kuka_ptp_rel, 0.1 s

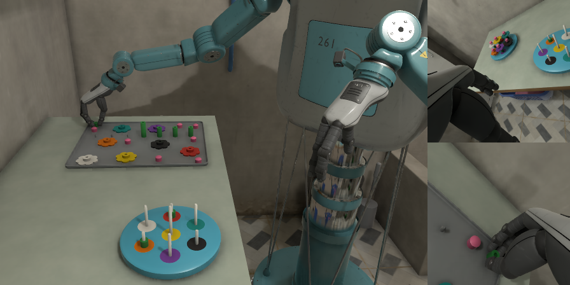R joints 7 47 18 59 37 -46 10, 390 -695 800, 0 0 -100, 75 -66 0, 8, tips 15 35 124, 24 57 125, 6 59 125. L joints 37 29 -47 139 17 -113 58, 388 132 990, 0 0 -100, -100 0 0, 96, tips 15 12 123, 21 -106 124, 4 -106 125. Torso joints 353. Base. Camera 931 357 1290, -65 -61 -44, -69 72 2

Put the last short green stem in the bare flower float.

R: PTP_REL {A1 -0.61, A2 0.13, A3 0.36, A4 1.22, A5 -0.19, A6 -0.71, A7 0.67}
R: GRIP(0.0)
R: SET_middle({middle_x 0.1, middle_y -1.0, middle_z -0.4})
